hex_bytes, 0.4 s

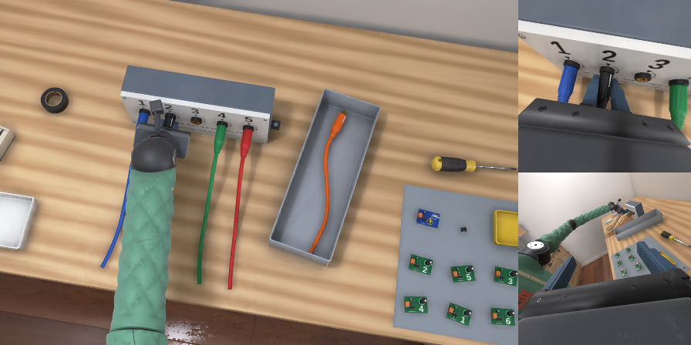R 811 942 121, -98 11 18, 21 30 93, 110. L -177 1201 538, 1 74 68, 98 14 -16, 21. Camera 1280, 2 94 34, 100 -2 0

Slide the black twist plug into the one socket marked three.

8008008008008008000007FE80980359E8165DFE8E
